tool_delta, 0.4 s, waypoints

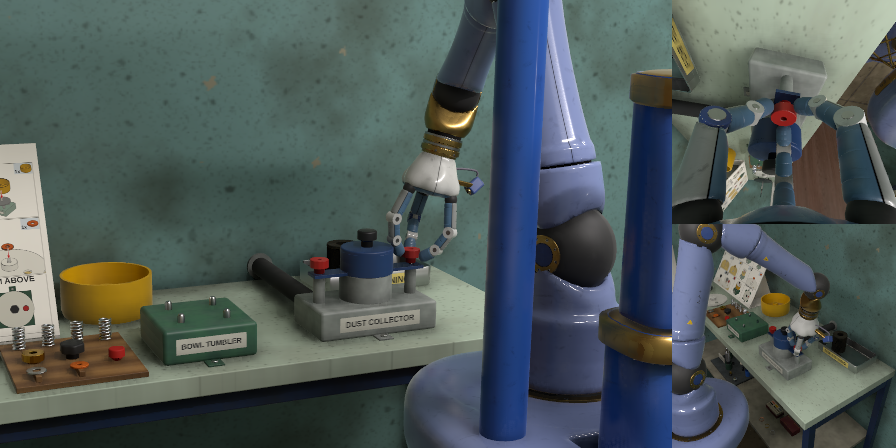R 122 407 1665, -25 96 -10, 9 -8 -99, 28, tips 0 -21 146, 18 10 146, -20 11 147. Base. Camera 521, 0 22 98, 100 -1 0

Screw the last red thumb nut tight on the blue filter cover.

R500500498500500484505t500499500i501501500m497501501 B500500500
